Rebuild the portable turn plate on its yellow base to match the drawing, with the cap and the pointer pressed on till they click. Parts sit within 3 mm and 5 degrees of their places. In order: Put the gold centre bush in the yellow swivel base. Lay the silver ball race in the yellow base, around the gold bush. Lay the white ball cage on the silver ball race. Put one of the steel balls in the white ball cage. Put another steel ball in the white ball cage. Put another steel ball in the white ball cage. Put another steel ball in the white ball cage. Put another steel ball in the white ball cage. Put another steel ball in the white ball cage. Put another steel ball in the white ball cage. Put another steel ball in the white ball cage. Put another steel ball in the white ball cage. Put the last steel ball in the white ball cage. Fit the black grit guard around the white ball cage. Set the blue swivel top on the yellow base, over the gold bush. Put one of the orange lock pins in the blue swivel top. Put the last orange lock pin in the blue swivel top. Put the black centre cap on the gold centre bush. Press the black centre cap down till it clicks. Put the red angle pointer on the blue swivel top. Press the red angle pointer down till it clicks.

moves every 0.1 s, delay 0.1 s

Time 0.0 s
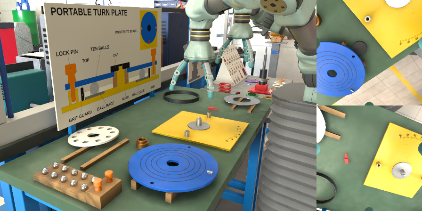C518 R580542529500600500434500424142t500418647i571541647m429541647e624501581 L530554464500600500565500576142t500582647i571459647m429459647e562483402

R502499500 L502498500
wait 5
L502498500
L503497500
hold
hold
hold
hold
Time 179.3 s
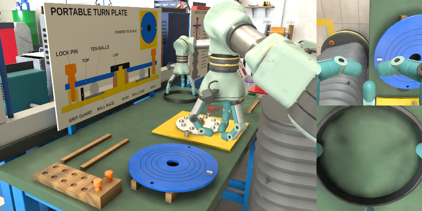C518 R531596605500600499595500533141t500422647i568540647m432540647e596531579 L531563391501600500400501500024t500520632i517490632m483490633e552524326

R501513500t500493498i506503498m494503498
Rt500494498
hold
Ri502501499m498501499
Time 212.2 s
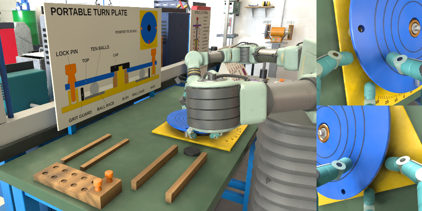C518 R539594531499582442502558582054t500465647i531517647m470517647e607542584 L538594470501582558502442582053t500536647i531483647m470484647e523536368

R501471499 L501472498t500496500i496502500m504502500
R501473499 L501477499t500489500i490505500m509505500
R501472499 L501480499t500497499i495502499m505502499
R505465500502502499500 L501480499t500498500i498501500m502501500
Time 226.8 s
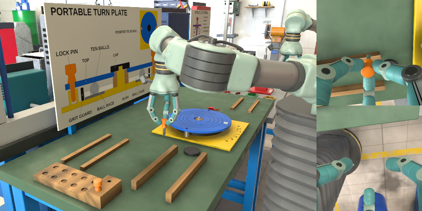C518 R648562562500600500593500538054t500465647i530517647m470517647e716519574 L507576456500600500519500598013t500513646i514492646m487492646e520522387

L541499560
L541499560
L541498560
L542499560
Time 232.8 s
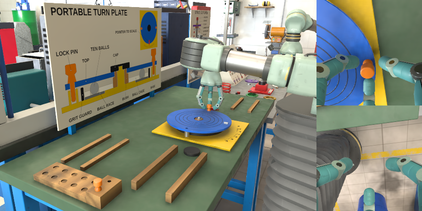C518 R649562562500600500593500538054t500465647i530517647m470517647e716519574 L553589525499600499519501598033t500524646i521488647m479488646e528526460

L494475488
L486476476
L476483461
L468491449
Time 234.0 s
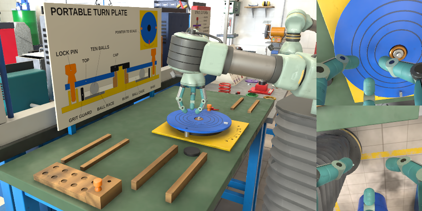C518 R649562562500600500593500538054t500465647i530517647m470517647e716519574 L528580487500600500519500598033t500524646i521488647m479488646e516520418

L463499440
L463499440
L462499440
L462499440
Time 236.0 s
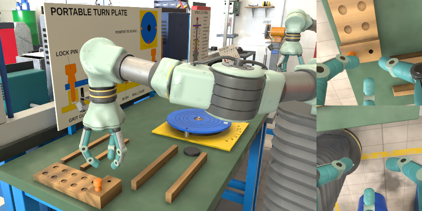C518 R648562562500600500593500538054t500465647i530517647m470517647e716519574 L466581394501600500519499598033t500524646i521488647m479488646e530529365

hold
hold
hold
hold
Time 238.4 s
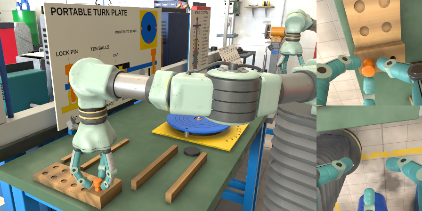C518 R648562562500600500593500538054t500465647i530517647m470517647e716519574 L462590389500600500519500598026t500520646i518489647m482489646e529532365

Lt500495500i495503500m504502500
Lt500495500i495503500m504503500
Lt500495500i495503500m504503500
Lt500497499i496502498m503502499
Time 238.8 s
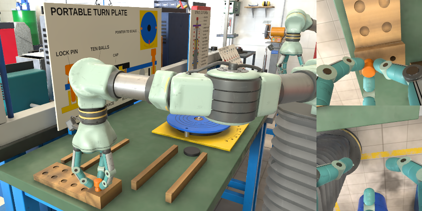C518 R648562562500600500593500538054t500465647i530517647m470517647e716519574 L462590389500600500519500598017t500515647i514492647m485491647e529532365

Lt500492496i488507493m511506494
Lt500486492i481511488m518510489
Lt500484491i479512486m520511487
Lt500490494i485508491m514508492
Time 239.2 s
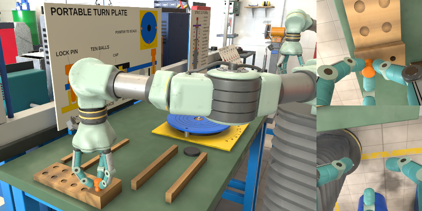C518 R648562562500600500593500538054t500465647i530517647m470517647e716519574 L462590389500600500519500598013t500514646i513493647m486492646e529532365

Lt500490495m513508492
hold
Li486508492
hold
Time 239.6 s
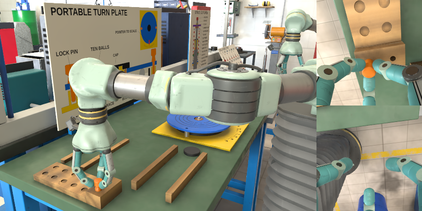C518 R648562562500600500593500538054t500465647i530517647m470517647e716519574 L462590389500600500519500598014t500514646i513493646m486492646e529532365

hold
L501492500
L501487500
L501481500
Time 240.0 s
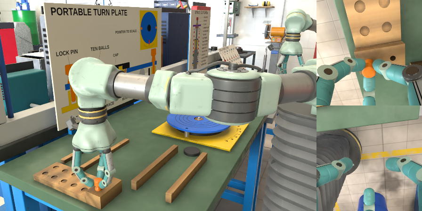C518 R648562562500600500593500538054t500465647i530517647m470517647e716519574 L462589389500600500519500598014t500514646i513493646m486492646e529532365

L502478500
L502472500
L503467503
L510465513e499487503
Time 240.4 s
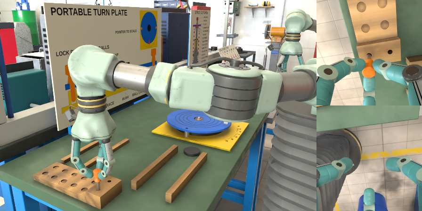C518 R648562562500600500593500538054t500465647i530517647m470517647e716519574 L462582389500600500519500598014t500514646i513493646m486492646e529530365

L519468527e501489500
L530477540e504493496
L537487550
L540494555
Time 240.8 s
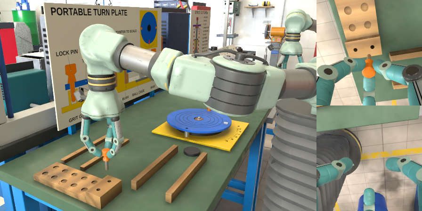C518 R648562562500600500593500538054t500465647i530517647m470517647e716519574 L468573398500600500519500598014t500514646i513493646m486492646e530527365

L541497557t500489494i485508491m514508492
L542498558t500487493i483509489m516509490
L543498558t500486492i481510488m518510489
L543498558t500485492i480511488m519511488
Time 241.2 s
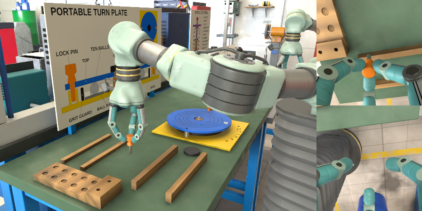C518 R648562562500600500593500538054t500465647i530517647m470517647e716519574 L481573416499600499519501598013t500514646i513493646m486492646e529527365

L542498558
L542498558
L542499558
L542499558t500488494i483509490m516509490
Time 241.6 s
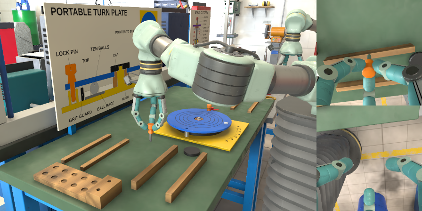C518 R648562562500600500593500538054t500465647i530517647m470517647e716519574 L496573437499600499519501598013t500514646i513493646m486492646e525524374

L542499558t500486493i481510488m518510489
L542498558t500488494i483509490m516509490
L542499557t500489495i485508492m514508492e486489546
L542499557t500490495i486508492
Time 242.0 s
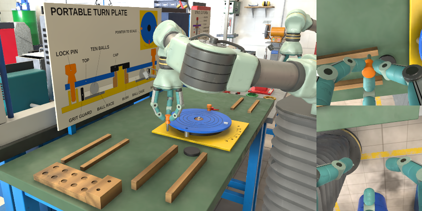C518 R648562562500600500593500538054t500465647i530517647m470517647e716519574 L507573453500600499519501598014t500514646i513493646m486492646e521522383

L541500557t500489495
L537504552t500490495
L532509544i486507492
L522515529
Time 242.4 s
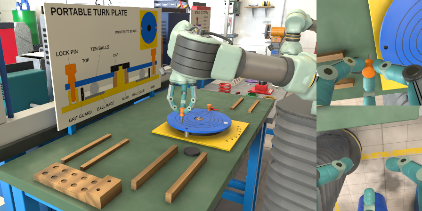C518 R649562562500600500593500538054t500465647i530517647m470517647e716519574 L520574471500600499519501598014t500514646i513493646m486492646e518519399

L513518515
L505514505
hold
hold
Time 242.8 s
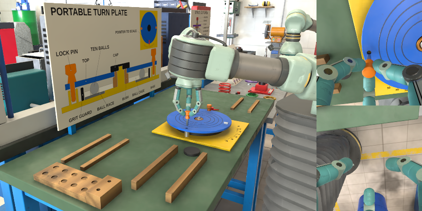C518 R649562562500600500593500538054t500465647i530517647m470517647e716519574 L524579477500600500519500598014t500514646i513493646m486492646e516521407

hold
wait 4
L500499498
hold
hold
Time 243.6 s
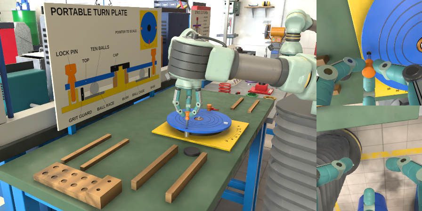C518 R649562562500600500593500538054t500465647i530517647m470517647e716519574 L524579477500600500519500598014t500514646i513493646m486492646e516522407

hold
hold
L501501500
L501503500501499500500
L502506501
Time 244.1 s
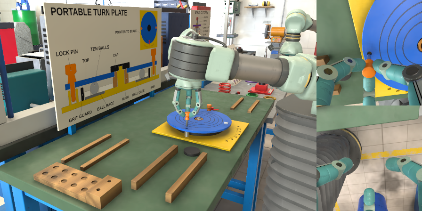C518 R649562562500600500593500538054t500465647i530517647m470517647e716519574 L524580477500600500519500598014t500514646i513493646m486492646e516522407

L501506500
L501506500
L501506499
L501507499
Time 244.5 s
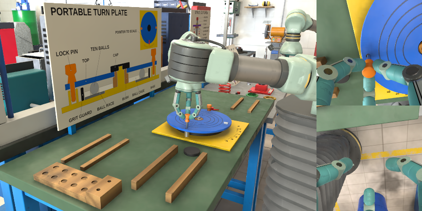C518 R649562562500600500593500538054t500465647i530517647m470517647e716519574 L524582477500600501518499598014t500514646i513493646m486492646e516523407

L501507499
L501507500
L501506500
L501506499
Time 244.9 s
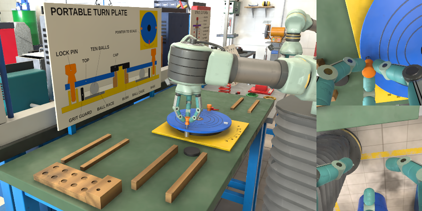C518 R648562562500600500593500538054t500465647i530517647m470517647e716519574 L524585477500600500518500598014t500514646i513493646m486492646e516525407

L501506499
L500507499
L500507499
L501507499
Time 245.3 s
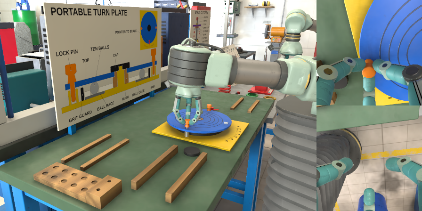C518 R649562562500600500593500538054t500465647i530517647m470517647e716519574 L524587477500600500518500598014t500514646i513493646m486492646e516526407

hold
L501502500
Lt500489494i485508491
Lt500487494i483509490m516510491
Lt500486493i481510488m518511489
Lt500485492i480511487m519511488
L500499499
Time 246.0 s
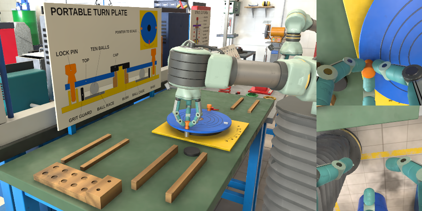C518 R649562562500600500593500538054t500465647i530517647m470517647e716519574 L524588477500600501518499598013t500514646i513493646m486492646e516527407

Li480511488
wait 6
Lt500488494i484509491m515509491
Lt500496498i494503497m506504497
Lt500501500i501500500m499500500
Lt500502500i502499500m499499500
Lt500503500i502499500m498499500
Lt500504500i503498500m497498500
L501499499t500507500i506496500m494496500
Lm495497500
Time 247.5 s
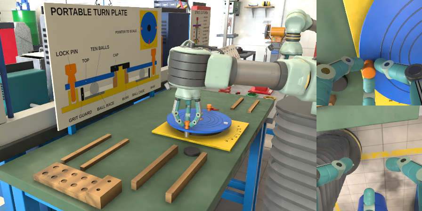C518 R648562562500600500593500538054t500465647i530517647m470517647e716519574 L524588477500600501518499598020t500518646i516491647m483490646e516527407

Lt500504500m497499500
hold
hold
L501494499
L501488499
